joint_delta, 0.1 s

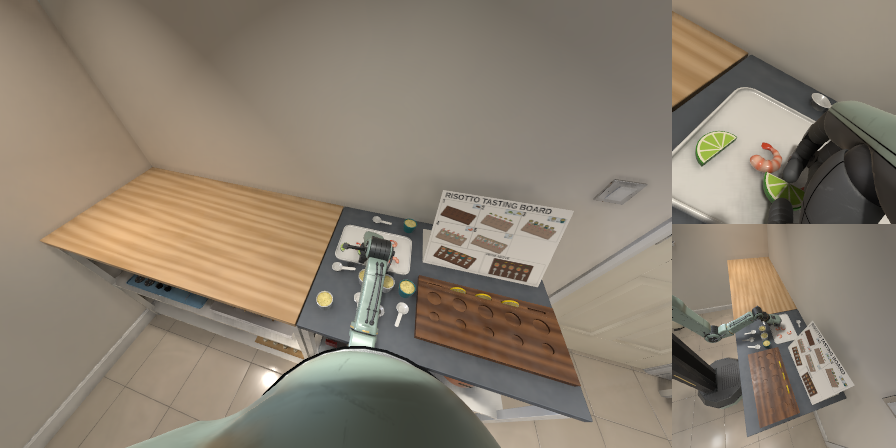R joints 0 12 102 6 -75 7, 661 55 20, 3 18 -98, 100 -5 2, 9, tips 22 36 129, 24 74 131, 8 52 81, -14 50 72. Torso joints 687. Base. Camera 107 21 787, 66 18 -73, 26 -96 0

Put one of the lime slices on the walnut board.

R503503506502490498498t500501499i500498499m500500500r500500500 B500500500
